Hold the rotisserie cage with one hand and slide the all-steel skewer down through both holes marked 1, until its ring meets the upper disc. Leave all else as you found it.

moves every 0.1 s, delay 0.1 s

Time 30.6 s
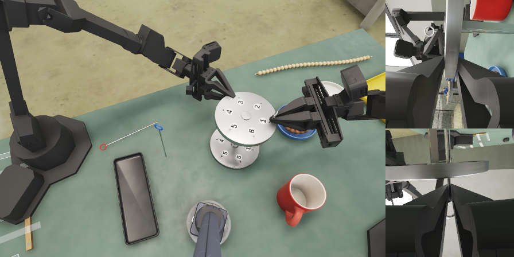C562 R542606311402518491509498400002 L527608335585496447500600491011

hold
R499493501501500501500
hold
hold
hold
R499493501502500501522
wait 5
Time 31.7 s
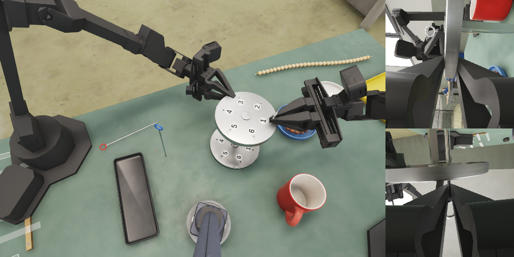C562 R542606311402518491509498400006 L527608335585496447500600491011

hold
hold
R500493501
R505494500501500501500
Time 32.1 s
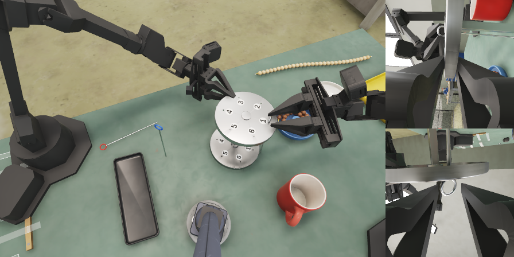C562 R542606311402518491509498400024 L527608335585496447500600491011

R512494499500500501500
R521493500
R527492500
R527493501502500501500
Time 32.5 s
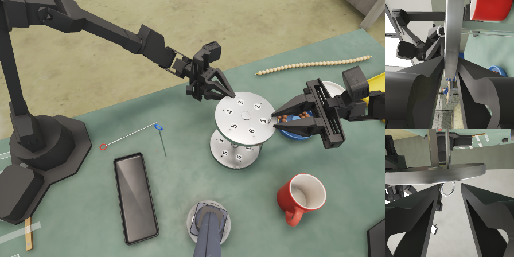C562 R545607311402518490509496400024 L527608335585496447500600491011

R524497500
R517506500503500499500
R510514500503500496500
R503526500503500491500
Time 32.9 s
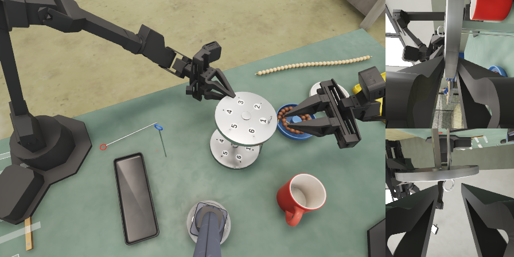C562 R553608311402519491509497400024 L527608335585496447500600491011

R497538501502500486500
R494545501502500484500
R493545500502500483500
R492541501503500485500
